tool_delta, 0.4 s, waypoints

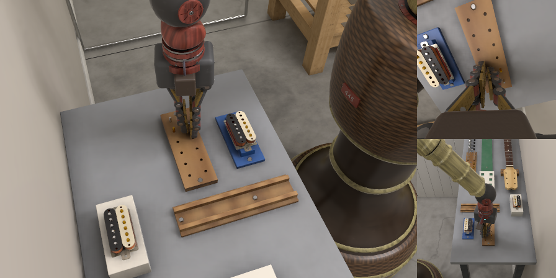R -38 612 492, 0 100 1, -100 0 -6, 3. Camera 644, 0 80 60, 100 0 0

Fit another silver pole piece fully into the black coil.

R500498473500500500497
